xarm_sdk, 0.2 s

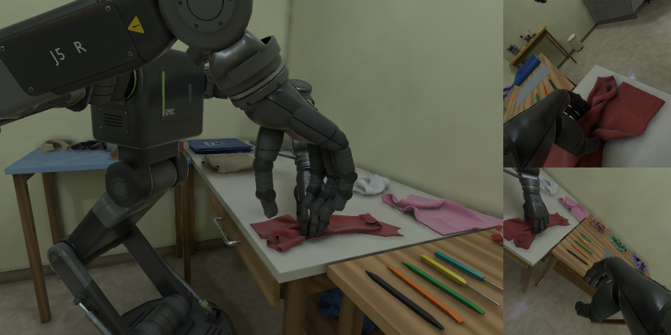R 488 -357 1013, 0 0 -100, 70 71 0, 40, tips 15 20 124, 21 74 125, 4 74 126, -13 75 122, -28 77 109. L 447 -11 817, 0 -1 -100, -42 91 -1, 50, tips 15 -14 125, 21 -80 126, 4 -79 125, -13 -80 122, -27 -82 110. Base. Camera 553 -667 1139, -34 90 -26, 93 36 4
right.set_servo_cartesian([488.2, -357.1, 1012.7, 179.9, 0.0, 135.2])
right.set_gripper_position(351)
right.move_thumb(15.1, 19.6, 124.4)
right.move_index(21.0, 74.1, 125.4)
right.move_middle(3.7, 74.3, 125.6)
right.move_ring(-12.6, 75.1, 121.8)
right.move_little(-27.9, 76.9, 108.9)
left.set_servo_cartesian([446.6, -10.5, 817.0, -179.5, -0.4, -155.3])
left.set_gripper_position(447)
left.move_thumb(15.2, -14.1, 124.6)
left.move_index(21.2, -79.7, 125.8)
left.move_middle(4.3, -79.3, 125.0)
left.move_ring(-12.7, -79.5, 121.8)
left.move_little(-27.5, -81.8, 109.6)
base.move(0.0, 0.0, 0.0)

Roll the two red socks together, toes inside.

right.set_servo_cartesian([488.4, -357.0, 1012.6, 179.9, -0.1, 135.2])
right.move_thumb(15.4, 19.6, 125.0)
right.move_index(21.0, 74.6, 125.0)
right.move_middle(4.5, 75.1, 125.3)
right.move_ring(-12.4, 75.1, 121.4)
left.set_servo_cartesian([446.8, -10.7, 816.0, -179.8, -0.4, -155.3])
left.set_gripper_position(449)
left.move_index(21.4, -81.3, 125.3)
left.move_middle(4.3, -79.4, 125.0)
left.move_ring(-12.6, -79.7, 121.5)
left.move_little(-27.5, -82.0, 109.6)
